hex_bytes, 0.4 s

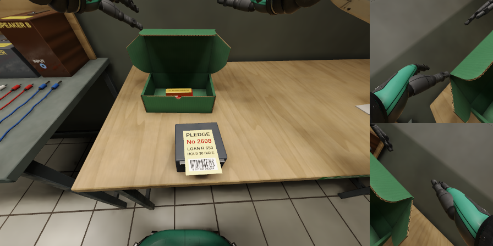R 150 107 500, -22 84 49, -34 -54 77, 29, tips 56 104 74, 27 143 97, 5 154 102, -18 145 98, -40 122 85. L -190 104 499, 21 84 49, -34 54 -77, 57, tips 73 -51 109, 22 -119 118, 4 -128 120, -15 -129 111, -36 -117 92. Base. Head 0 30. Camera 337, 0 76 65, 100 0 0

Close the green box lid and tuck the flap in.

800800800800800800B2880080080080080080080080080080080080080080080080080080080080080001368493A7F780583181880086481281189F83D834842835800800800800800
